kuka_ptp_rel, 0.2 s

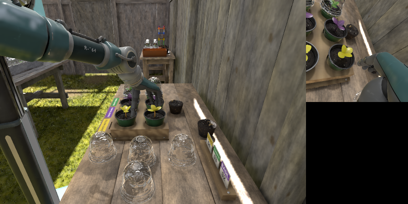R joints 19 81 -49 121 57 -33 16, 417 -255 181, 0 1 -100, 86 51 1, 96, tips 15 -13 123, 21 106 124, 4 106 125, -12 107 121, -27 101 104. Torso joints 853. Base. Camera 255 -796 470, 31 85 -43, 94 -35 -1

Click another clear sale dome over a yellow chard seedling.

PTP_REL {A1 0.04, A2 -0.10, A3 0.02, A4 0.04, A5 -0.11, A6 -0.16, A7 0.09}
SET_base({forward -19.2, left -38.3, turn_left 0.05})
